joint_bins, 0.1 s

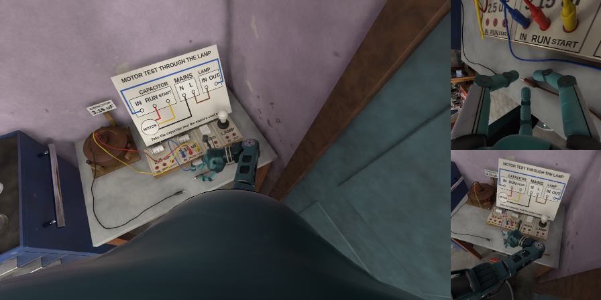R joints 8 21 54 75 -107 71, 426 142 35, -14 64 -76, 16 -74 -66, 31, tips 0 -23 153, 21 12 152, -21 12 152. Torso joints 741. Camera 96 5 818, 49 4 -87, 8 -100 0

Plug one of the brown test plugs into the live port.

128 129 124 127 129 124 53 128 128 128 128 128 128 128 128 128 128
